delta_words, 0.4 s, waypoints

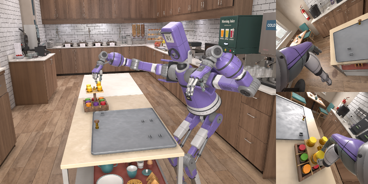R -330 428 1879, 1 100 0, -49 0 -87, 17, tips 15 24 124, 16 68 125, 6 45 63, -10 42 56. L 298 332 1195, 0 100 0, 83 0 56, 96, tips 15 12 123, 21 -106 124, 4 -106 125, -13 -107 122. Base. Camera 632, 0 27 96, 100 2 0

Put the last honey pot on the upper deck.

R down 9 near 1 tipaway 0 close 15t501518495i502482495r500500500 L right 0 B500500500
